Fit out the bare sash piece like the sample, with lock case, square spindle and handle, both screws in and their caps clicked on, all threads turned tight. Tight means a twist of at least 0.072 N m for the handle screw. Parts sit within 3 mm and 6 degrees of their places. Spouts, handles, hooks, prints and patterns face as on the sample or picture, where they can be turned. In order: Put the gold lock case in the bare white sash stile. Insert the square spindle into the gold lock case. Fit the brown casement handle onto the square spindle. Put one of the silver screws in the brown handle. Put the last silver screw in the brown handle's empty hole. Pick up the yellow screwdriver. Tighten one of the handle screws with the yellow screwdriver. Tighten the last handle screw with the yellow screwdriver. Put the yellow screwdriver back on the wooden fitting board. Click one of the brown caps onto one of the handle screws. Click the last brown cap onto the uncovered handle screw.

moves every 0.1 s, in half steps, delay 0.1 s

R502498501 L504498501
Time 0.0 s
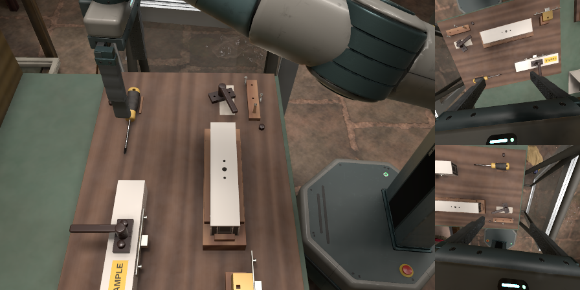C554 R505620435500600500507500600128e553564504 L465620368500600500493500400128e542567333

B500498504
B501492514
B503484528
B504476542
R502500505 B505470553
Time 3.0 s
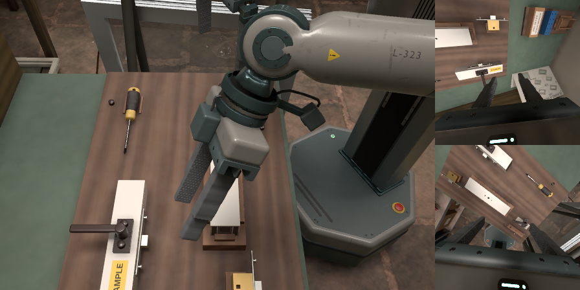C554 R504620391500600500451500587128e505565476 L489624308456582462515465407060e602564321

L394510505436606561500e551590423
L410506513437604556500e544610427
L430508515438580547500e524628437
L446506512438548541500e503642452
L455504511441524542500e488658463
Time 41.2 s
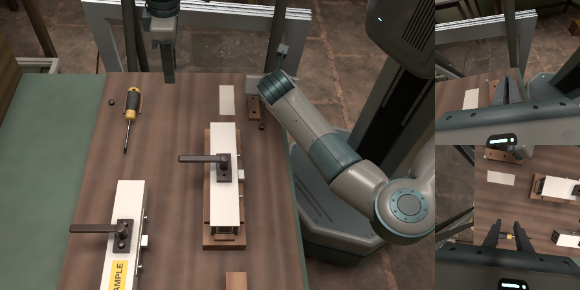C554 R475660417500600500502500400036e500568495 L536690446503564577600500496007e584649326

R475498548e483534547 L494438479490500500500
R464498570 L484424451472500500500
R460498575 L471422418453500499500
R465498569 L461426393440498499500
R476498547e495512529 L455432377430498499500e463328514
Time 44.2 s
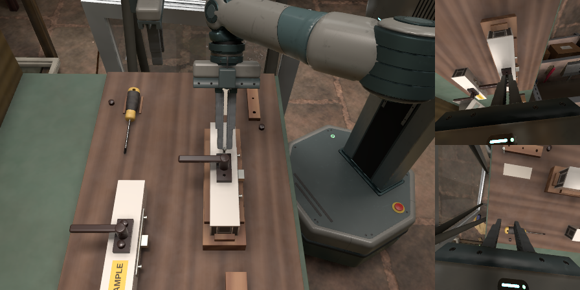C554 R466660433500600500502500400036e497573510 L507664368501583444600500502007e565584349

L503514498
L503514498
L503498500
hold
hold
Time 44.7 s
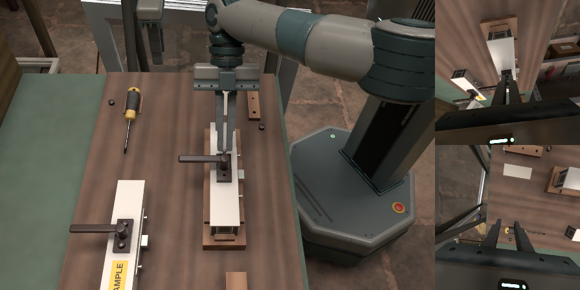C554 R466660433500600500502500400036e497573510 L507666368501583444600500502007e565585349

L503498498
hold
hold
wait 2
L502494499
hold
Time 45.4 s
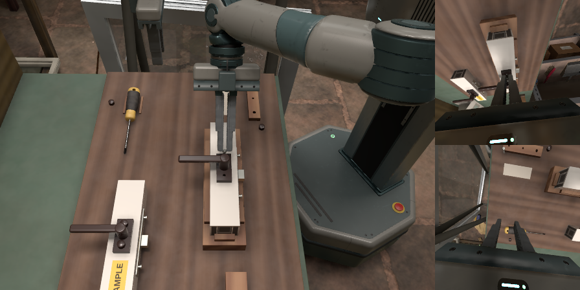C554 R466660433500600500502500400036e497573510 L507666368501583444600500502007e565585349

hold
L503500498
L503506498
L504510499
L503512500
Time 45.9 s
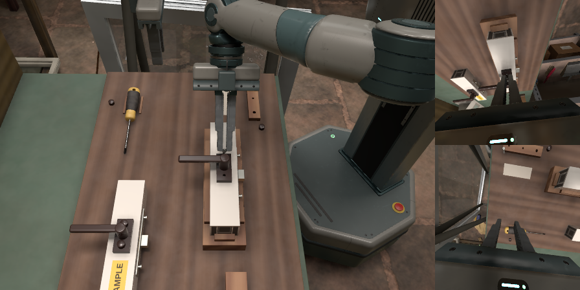C554 R466660433500600500502500400036e497573510 L507666368501583444600500502007e565585349

L503514500
L503514500
L503512500
L503508500
L503498500
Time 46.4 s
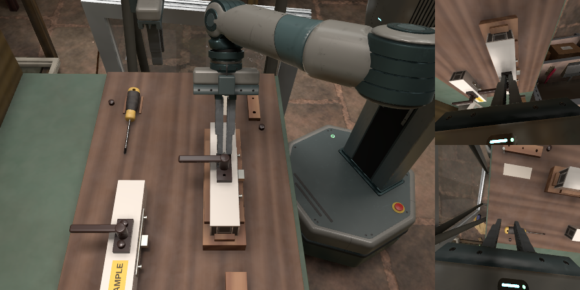C554 R466660433500600500502500400036e497573510 L507668368501583444600500502007e564587349

hold
hold
hold
hold
hold
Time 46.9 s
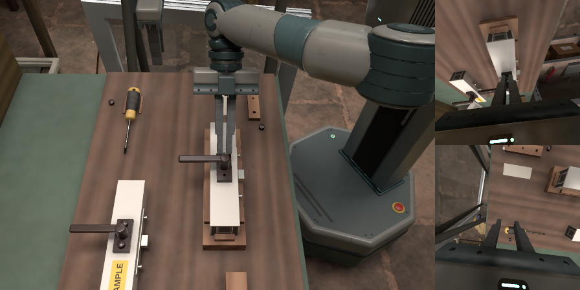C554 R466660433500600500502500400036e497573510 L507668368501583444600500502007e564587349

hold
L504496499
L504494499
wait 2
L504502499
L503506498
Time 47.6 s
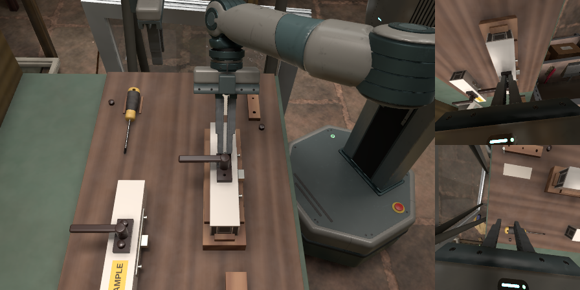C554 R466660433500600500502500400036e497573510 L507668368501583444600500502007e565587348

L503508498
hold
L503498500
hold
hold
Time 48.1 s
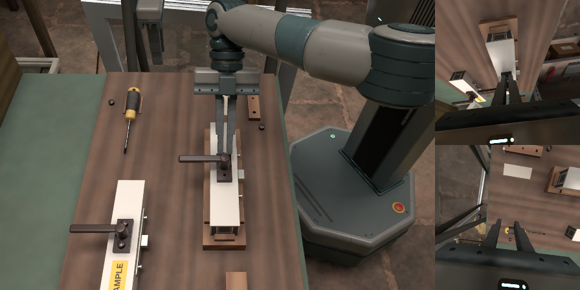C554 R466660433500600500502500400036e497573510 L507668368501583444600500502007e564587348

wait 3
L503498498
L503496498
L503494498
L502492499
L502494499
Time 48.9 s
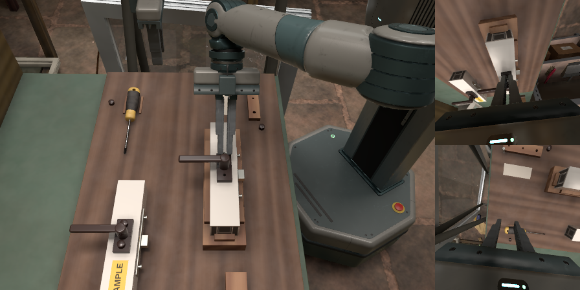C554 R466660433500600500502500400036e497573510 L507668368501583444600500502007e565587348

L502500499
L502504499
L503506498
L503506498
hold
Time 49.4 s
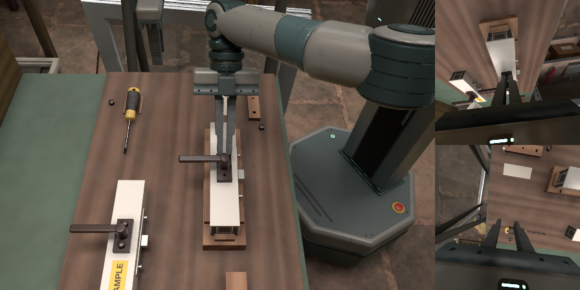C554 R466660433500600500502500400036e497573510 L507668368501583444600500502007e565587348

hold
L503498500
hold
hold
L503498500500500500510
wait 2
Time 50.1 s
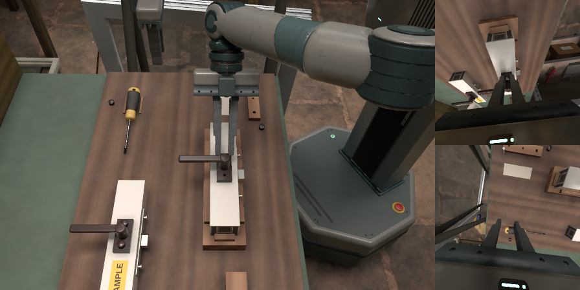C554 R466660433500600500502500400036e497573510 L507669368501583444600500502017e564587348

hold
L502490499
L502468499
R514500502500498500488 L506444498
R539506507500492500500 L515426496504500502500
R572510514500480500500 L535426490513500500500
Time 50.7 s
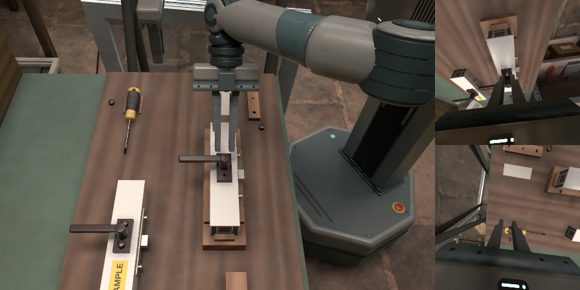C554 R467660433500600500502500400024e497573510 L507664367501583444600500502017e565585348

R607516522500462500500 L572442478528500500500
R635518528500444500500 L608464465541500500500
R652520530500428500500e507496541 L632486456552500502500
R657522530500416500500e506496533 L643502452554500500500
R657526533500408500500 L647512454554500500500
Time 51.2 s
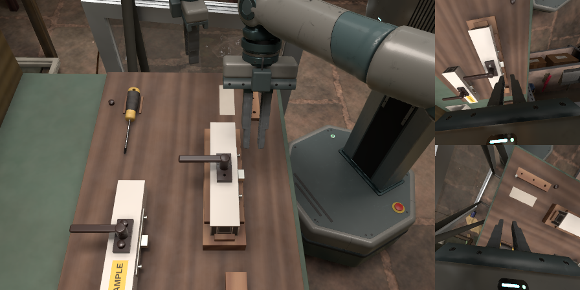C554 R489664437499600500534500406024e499572518 L523655362500594465600501502017e581579330

R654534533502406499500 L647518454550500499500
R644544533502408499500 L643520455546498499500
R622554528502420499500 L633516458537498498500e660548408
R586560518500442497500e485530478 L611512463526500500500
R550554511500466497500e485528478 L581506474514500499500
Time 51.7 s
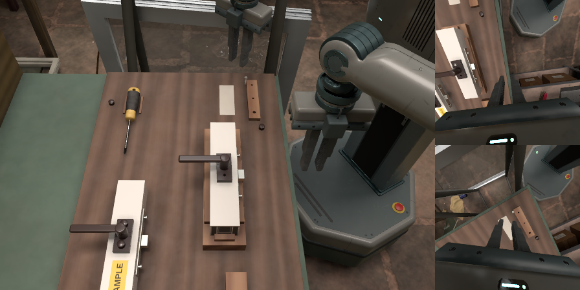C554 R518672443499600500582501443024e499573520 L551658353499600496600501502017e614588303

R523538507e490520485 L546502487
L522500495503500498500
hold
hold
hold
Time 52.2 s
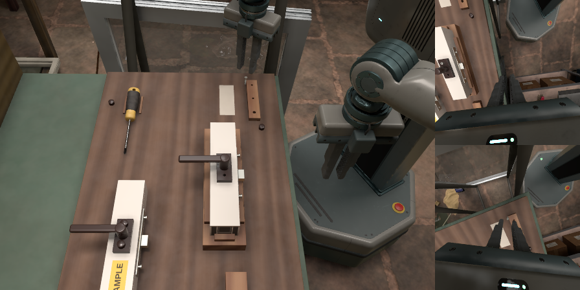C554 R522678444500600500588500452024e497576518 L559659350500600500600500502017e627591298

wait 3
R500500503
hold
R500500503
hold
hold
R502520499
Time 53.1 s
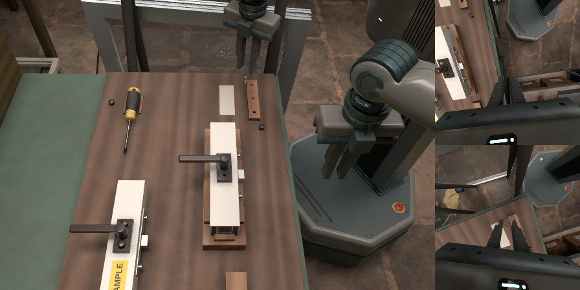C554 R522678445500600500588500452024e497576518 L559659350500600500600500502017e627591298

R502540499
R502554499
R500550500
R501534502
hold
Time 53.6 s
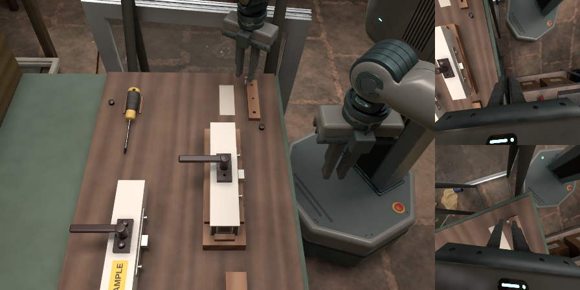C554 R521686444500600500588500452024e495581516 L559659350500600500600500502017e627591298

hold
L501498502
hold
hold
R501500502500500500476
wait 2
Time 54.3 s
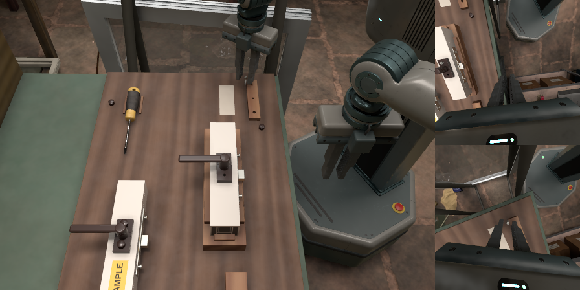C554 R522688444500600500588500452022e494583515 L559659350500600500600500502017e626591298

hold
R502486499
R500462497e510474503
R499434480500496500500e513458494
R495416453500490500500e514448473
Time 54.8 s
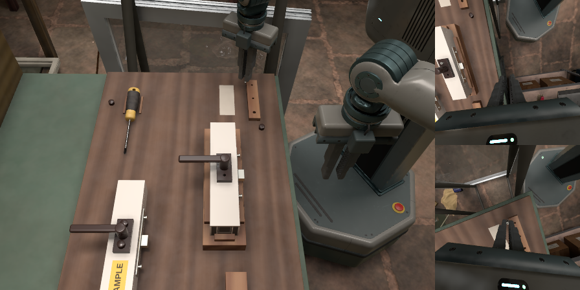C554 R521685444500600500588500452007e495582516 L559659350500600500600500502017e626591298

R489410422500486500500e513450443
R486412399500482500500
R483418386500482500500
R484424380500480500500
R483430376498480501500
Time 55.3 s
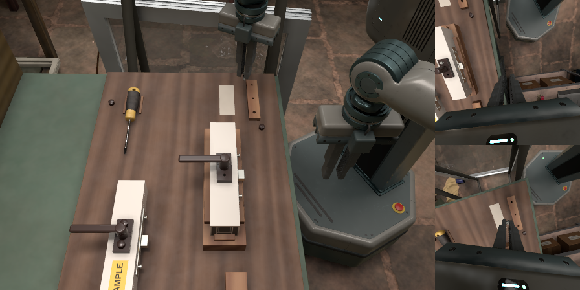C554 R519668427500600501592500461007e498572505 L559659350500600500600500502017e626591298

R483434373498478501500
R482440371498478501500e519488393
R480444370498478501500
R480448370498478501500
R481452367498478501500
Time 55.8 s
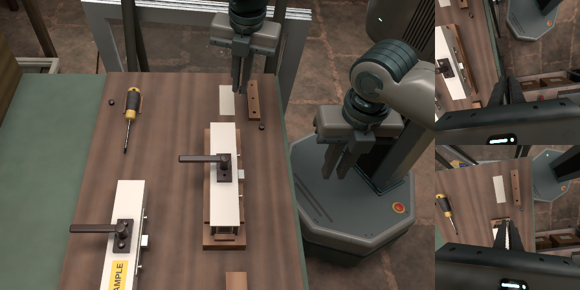C554 R515656401500600501597500475007e501568484 L559659350500600500600500502017e626591298

R480460365498476501500
R478468364498476501500
R478480364498476501500
R478496364498476501500
R481522374498478501500
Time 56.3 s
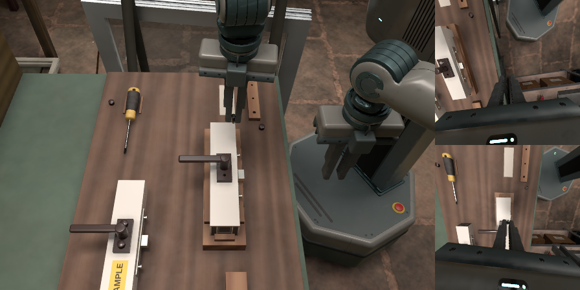C554 R510649373500600501600500492007e507572460 L559659350500600500600500502017e626591298

R484554393497482502500
R489574425497488502500
R492578458
R495560484
R496534498
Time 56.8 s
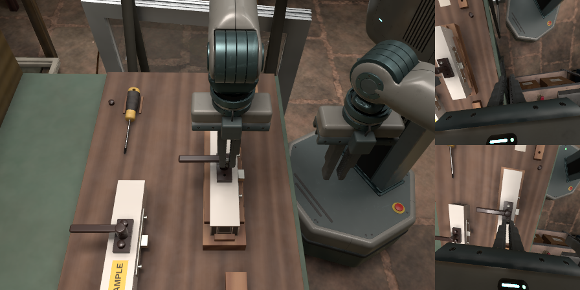C554 R508660355500600501600500502007e514584440 L559659350500600500600500502017e626591298

R500514503
hold
hold
hold
hold
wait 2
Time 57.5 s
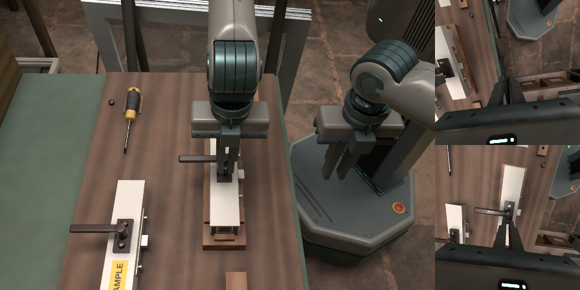C554 R507663354500600500600500502007e514586439 L559659350500600500600500502017e626591298

R501496504
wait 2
R501500504
R501502504
R501506504
R500510503
R500512503
R501514502
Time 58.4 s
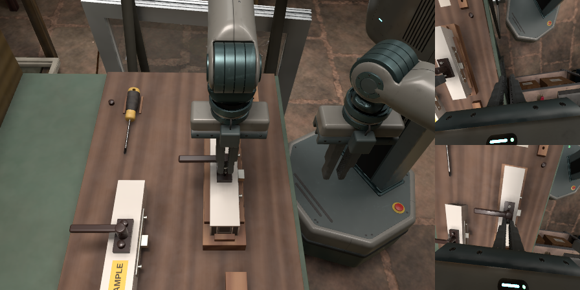C554 R507664355500600500600500502007e513587440 L559659350500600500600500502017e626591298

R502514503
R502514503e504506492
R502514503
R501498504e501508494
hold
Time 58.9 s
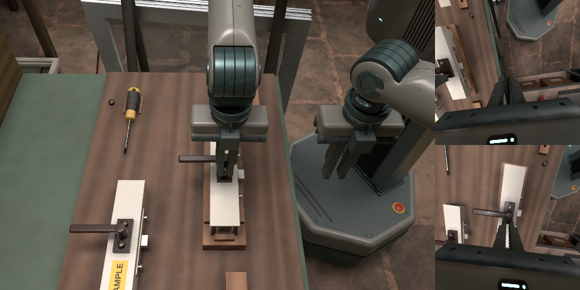C554 R507666355499600500600501502007e514587439 L559659350500600500600500502017e626591298

hold
hold
hold
hold
R501496502
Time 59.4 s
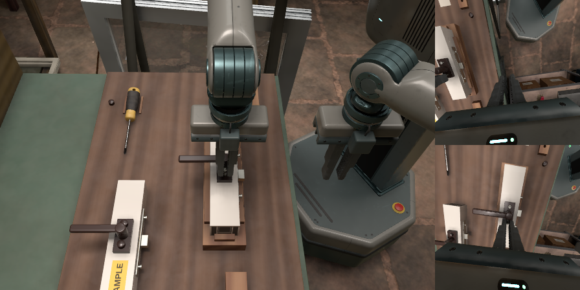C554 R507666355500600500600500502007e513588440 L559659350500600500600500502017e626591298

hold
R501494502
hold
R500496503
R500502503
R498506501
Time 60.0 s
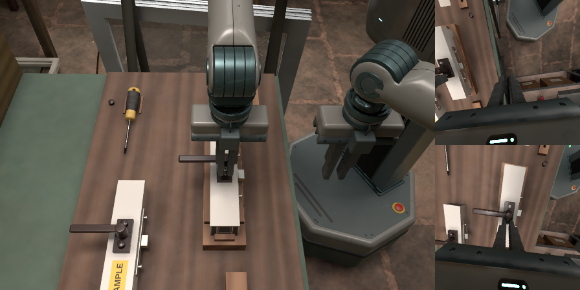C554 R507665354500600500600500502007e513588439 L559659350500600500600500502017e626591298

R501510502
R501512502
R501514502
R501514502
R502514503
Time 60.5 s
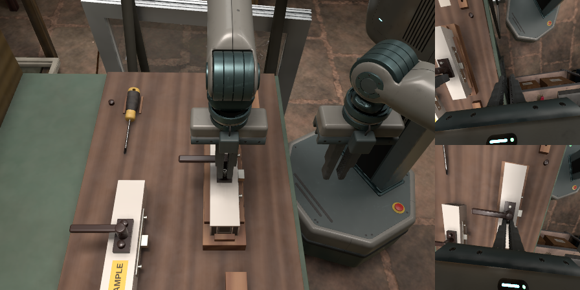C554 R507668354500600500600500502007e513589439 L559659350500600500600500502017e626591298

R502514503
R501498504
hold
hold
hold
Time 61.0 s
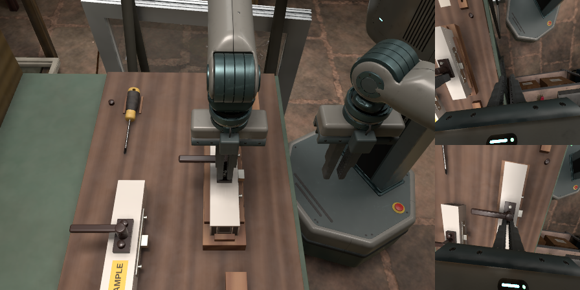C554 R507668354499600500600501502007e513590439 L559659350500600500600500502017e626591298

R502496503
hold
hold
R501496502
R501494502
hold
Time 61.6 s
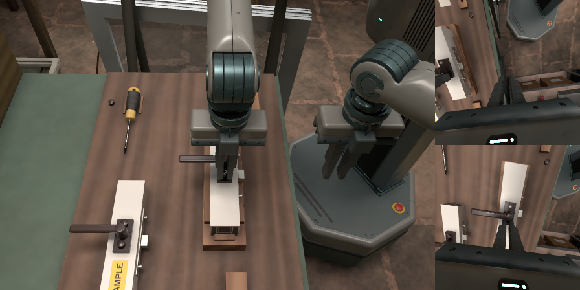C554 R507668354500600500600500502007e513590439 L559659350500600500600500502017e626591298

hold
R504500502
R504506502
R504510502
R501512502
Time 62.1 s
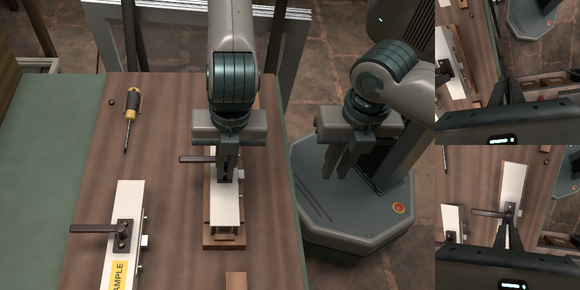C554 R507668354500600500600500502007e513590439 L559659350500600500600500502017e626591298

R500498503
hold
hold
hold
R502498503
